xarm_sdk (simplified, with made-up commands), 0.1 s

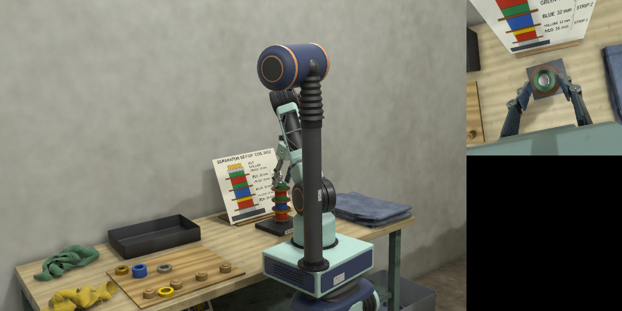R 527 -375 1083, 36 -2 -93, -5 -100 0, 65. Base. Camera -942 1148 1674, 74 -63 -22, -66 -75 -5
arm.set_servo_cartesian([527.1, -375.0, 1083.5, 179.8, -20.9, -2.6])
arm.set_gripper_position(399)
base.move(0.0, 0.0, 0.0)

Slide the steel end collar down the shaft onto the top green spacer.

arm.set_servo_cartesian([502.2, -357.5, 1102.5, 179.8, -20.9, -1.6])
arm.set_gripper_position(417)
base.move(0.0, 0.2, 0.0)
